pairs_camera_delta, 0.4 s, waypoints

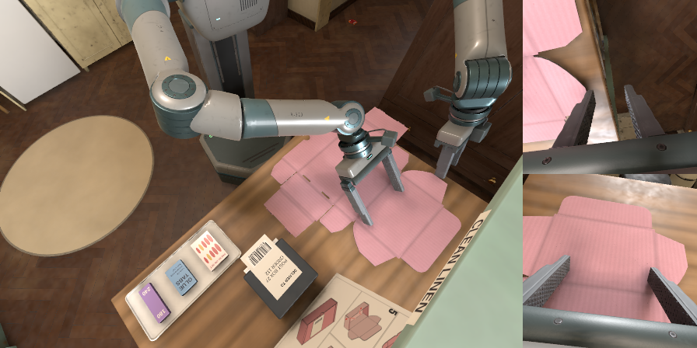R 314 75 628, 52 77 36, -74 62 -26, 120. L 500 -20 657, 29 63 72, 74 -62 25, 46. Base. Camera 633, -6 -44 -89

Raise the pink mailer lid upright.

R: position x=-1 y=+3 z=+5 rotation rx=+0.3 ry=-0.5 rz=+0.3 | L: position x=-10 y=-2 z=-25 rotation rx=-0.3 ry=-0.1 rz=+0.1 grip=+1 | base forward=+0 left=+0 turn_left=+0.0
